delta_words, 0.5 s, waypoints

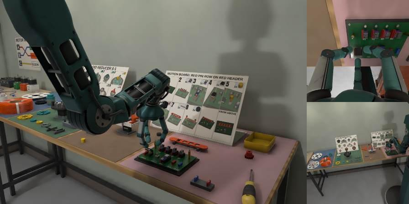R -15 354 831, 0 100 0, 37 0 -93, 33, tips 0 -24 152, 22 13 152, -22 13 152. Base. Camera 414, 0 24 97, 100 2 0

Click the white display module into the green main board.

R down 1 tipaway 0 close 12t500505500i495497500m507496499 B500500500
